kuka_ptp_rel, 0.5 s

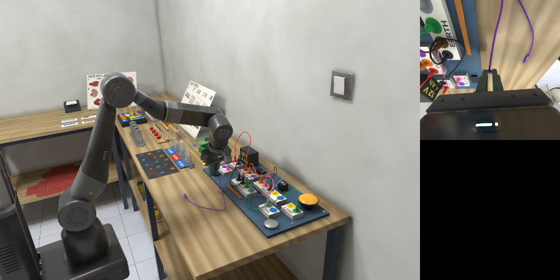R joints 7 34 73 20 76 77, 576 -49 892, 0 33 -94, -100 -1 0, 10. Torso joints 314. Base. Camera 52 -1012 1483, 44 81 -38, 87 -49 -6

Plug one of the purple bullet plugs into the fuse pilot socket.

PTP_REL {A1 -10.26, A2 -0.12, A3 -4.12, A4 -23.79, A5 -1.61, A6 -10.27}
GRIP(0.0)
